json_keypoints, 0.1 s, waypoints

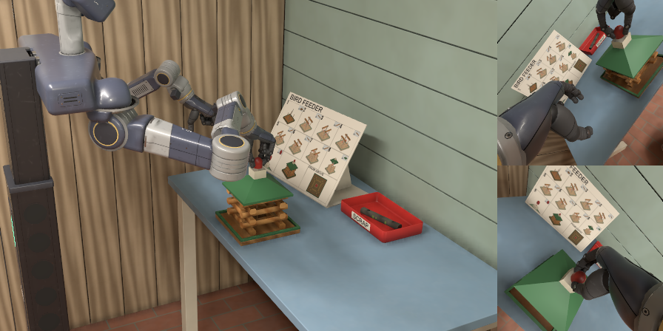R 535 -77 216, 0 1 -100, 96 29 0, 18, tips 16 31 124, 24 62 125, 7 65 125, -10 43 56, -22 42 51. L 456 163 227, 0 0 -100, -94 35 0, 60, tips 15 -9 124, 24 -84 126, 6 -85 126, -10 -40 66, -21 -39 59. Base. Camera -254 -1771 1021, 38 84 -40, 91 -41 1
{"right": {"points": [535.2, -77.9, 336.0, 517.0, -82.2, 216.0, 553.1, -71.1, 216.1], "thumb": [15.6, 30.7, 124.5], "index": [23.6, 62.3, 124.8], "middle": [7.3, 64.6, 125.3], "ring": [-10.4, 43.3, 55.6], "little": [-22.0, 41.9, 51.0]}, "left": {"points": [455.8, 163.1, 346.5, 418.5, 176.8, 226.4, 493.7, 149.1, 226.6], "thumb": [14.9, -9.3, 124.3], "index": [24.0, -84.1, 125.6], "middle": [6.2, -84.6, 125.7], "ring": [-9.7, -40.1, 66.0], "little": [-21.1, -39.1, 59.2]}, "base": [0.0, 0.0, 0.000]}

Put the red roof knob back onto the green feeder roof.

{"right": {"points": [536.9, -77.1, 335.4, 525.4, -73.1, 215.5, 547.7, -80.9, 215.4], "thumb": [18.1, 55.5, 115.5], "index": [21.6, 52.4, 121.8], "middle": [5.8, 49.2, 118.8], "ring": [-10.6, 43.0, 55.5], "little": [-21.4, 41.3, 51.2]}, "left": {"points": [455.6, 163.8, 346.4, 418.3, 177.6, 226.3, 493.6, 149.9, 226.5], "thumb": [15.0, -8.6, 124.3], "index": [24.0, -84.3, 125.6], "middle": [6.1, -85.1, 125.7], "ring": [-9.7, -40.2, 66.0], "little": [-21.3, -39.6, 58.9]}, "base": [0.2, 0.0, 0.000]}
